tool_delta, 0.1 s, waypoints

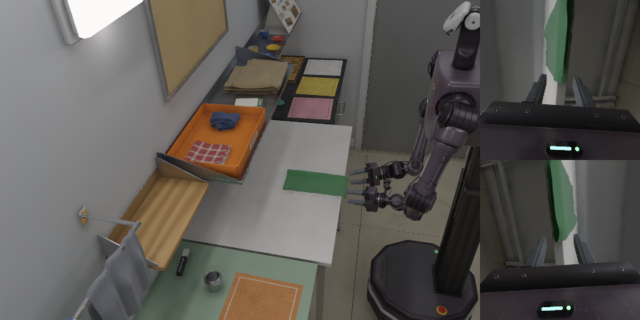R 429 1321 1580, -98 19 7, -19 -98 6, 46. L 391 1322 1449, -86 19 47, 19 98 -5, 45. Base. Camera 1324, -5 59 80, 100 8 0

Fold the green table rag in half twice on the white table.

R500502515500499500500 L500498514500500500500 B500500500
